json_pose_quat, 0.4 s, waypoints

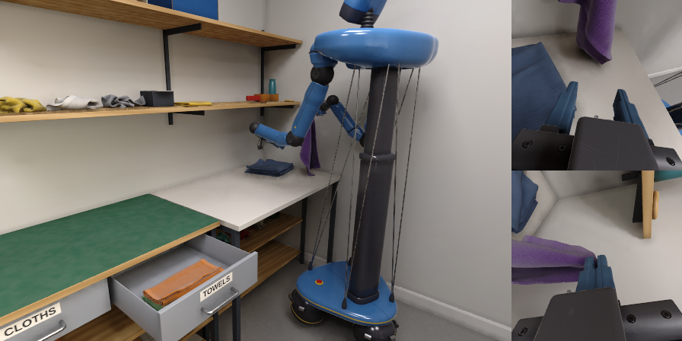R 535 -69 1236, 93 0 -37, 37 0 93, 5. L 526 176 1026, -1 -82 -58, -100 0 0, 50. Base. Camera -1188 1205 1383, 87 -43 -25, -44 -90 1
{"right": {"position": [0.535, -0.069, 1.236], "rotation": [0.397, 0.588, 0.584, 0.396], "gripper": 0.005}, "left": {"position": [0.526, 0.176, 1.026], "rotation": [0.328, 0.627, -0.628, 0.324], "gripper": 0.050}, "base": [0.000, 0.000, 0.000]}

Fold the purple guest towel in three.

{"right": {"gripper": 0.007}, "base": [-0.006, 0.012, 0.014]}
